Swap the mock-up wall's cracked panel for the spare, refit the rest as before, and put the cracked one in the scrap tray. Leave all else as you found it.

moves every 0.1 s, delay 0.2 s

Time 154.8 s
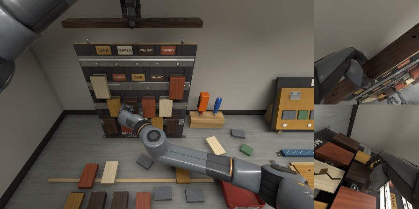C540 R477609367501514599401486503035t517509624i526579625m506544575r487540567e581603285 L487527378501600500499500400052t517489624i527420625m506420625r484420621e429528301 E500540

Rm500500497r500500497 Li501515498r497504499
R500496499t502521497i498480496m500500497r500500497 Lt501472495i501515498r497503500
R500492499t503521497m500500497r500500497 Li501515498r497503500
R500488499m500500497r500500497 Li501515498r497503500
R500487499 Li501515498r497503500
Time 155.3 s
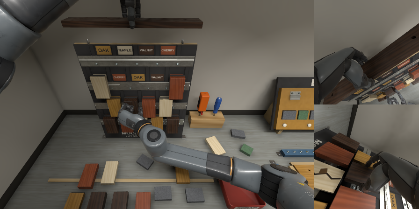C540 R477608367501514599401486503032t516512623i526577625m506544570r487540562e582602285 L487527378501600500499500400052t517489624i527420625m506420625r484420621e429528301 E500540

R500489499m500500497r500501497 Li501515498r497503500
R500493499 Li501515498r497503500
R501496492m500500497 Li501515498r497504500
R501498481m500501498r500501499 Li501515498r497504500
R500502469496500500500 Li501515498r497504500
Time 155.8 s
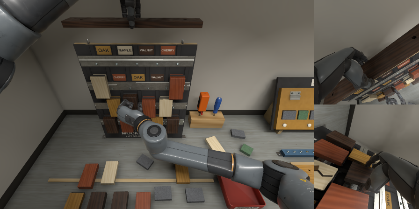C540 R477603367501514599401486503032t516512623i526577625m506544566r487541558e582600287 L487527378501600500499500400052t517489624i527420625m506420625r484420621e429528301 E500540

R499507461490500500500e509499497 Li501515498r497504499
R499514462482500500500 Li501515498r497504499
R498522469474500500500 Li501515498r497503500
R498528475470500500500 Li501515498r497503500
R498529480469500499500 Li501515498r497503500
